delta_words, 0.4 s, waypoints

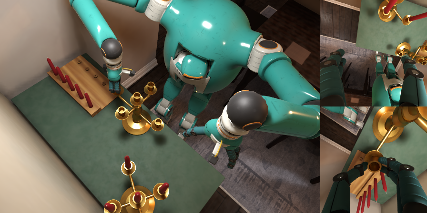R -114 815 533, 0 100 0, -12 0 -99, 22, tips 0 -20 145, 12 19 146, -12 19 146. L 195 572 182, 0 100 0, -85 0 52, 126, tips 0 75 145, 12 -74 147, -12 -74 147. Base. Camera 1014, 9 88 47, 100 -10 0

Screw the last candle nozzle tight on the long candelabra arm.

R right 1 near 1 cw 48 close 16t500508497i500495499m500494498 L right 0 B500500500
